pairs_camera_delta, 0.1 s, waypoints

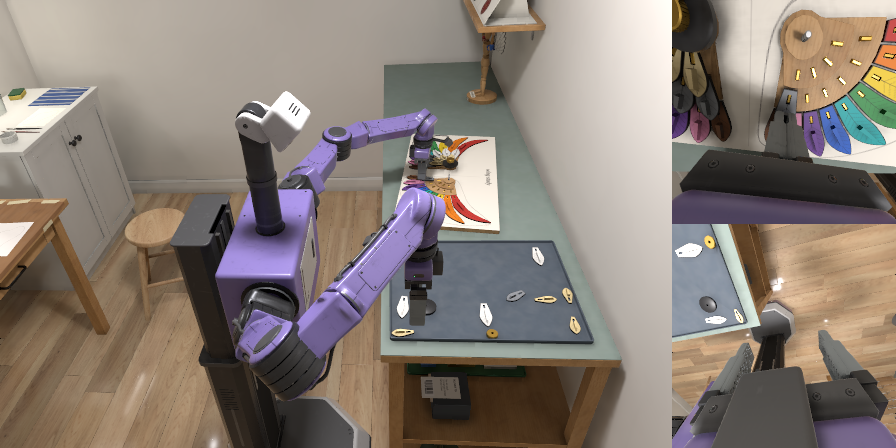R 158 150 1032, 7 80 59, -9 60 -80, 94. L 313 -177 1902, 7 80 59, -25 59 -77, 5. Base. Camera 1893, -6 -80 -59

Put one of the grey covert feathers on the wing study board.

R: position x=+0 y=+0 z=+0 | L: position x=+0 y=+2 z=+0 rotation rx=+0.0 ry=+0.0 rz=-0.1 grip=-5 | base forward=+0 left=+0 turn_left=+0.0
